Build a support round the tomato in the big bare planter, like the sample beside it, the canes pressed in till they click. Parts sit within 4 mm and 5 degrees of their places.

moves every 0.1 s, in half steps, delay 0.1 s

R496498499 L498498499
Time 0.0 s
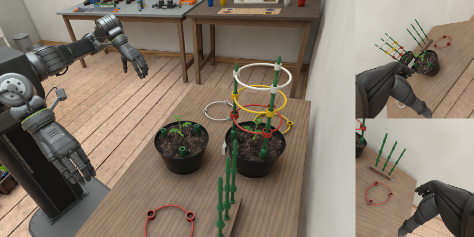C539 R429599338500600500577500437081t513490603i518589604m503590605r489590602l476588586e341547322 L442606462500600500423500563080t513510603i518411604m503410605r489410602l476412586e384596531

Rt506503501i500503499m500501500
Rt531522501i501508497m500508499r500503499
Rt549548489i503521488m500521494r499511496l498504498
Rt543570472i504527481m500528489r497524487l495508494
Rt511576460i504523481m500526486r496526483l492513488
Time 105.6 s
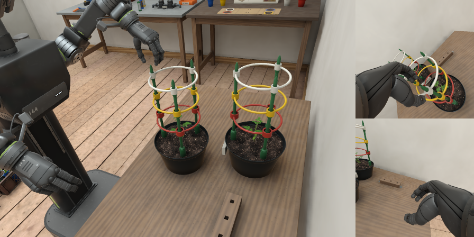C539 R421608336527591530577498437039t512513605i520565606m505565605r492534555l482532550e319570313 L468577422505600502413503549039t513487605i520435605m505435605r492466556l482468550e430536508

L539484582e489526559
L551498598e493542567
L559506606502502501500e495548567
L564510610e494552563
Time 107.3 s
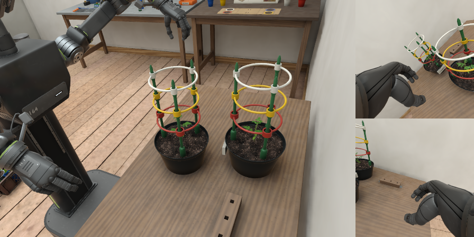C539 R421608336527591530577498437039t512513605i520565606m505565605r492534555l482532550e319570313 L490574460505600502413503550039t513487605i520435605m505435605r492466556l482468550e426552531

hold
hold
hold
hold
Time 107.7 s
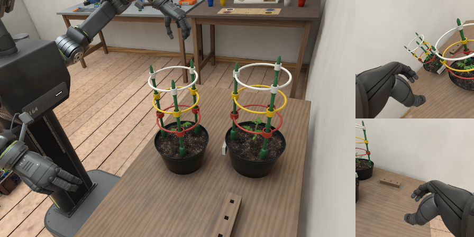C539 R421608336527591530577498437039t512513605i520565606m505565605r492534555l482532550e319570313 L490574461505600502413503550039t513487605i520435605m505435605r492466556l482468550e426552531

hold
hold
hold
hold
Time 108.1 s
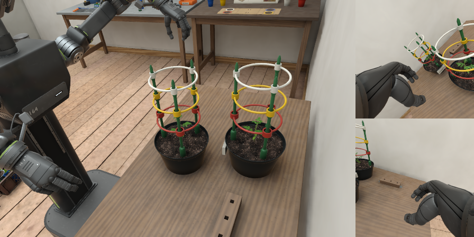C539 R421608336527591530577498437039t512513605i520565606m505565605r492534555l482532550e319570313 L490574461505600502413503550039t513487605i520435605m505435605r492466556l482468550e426552531

done
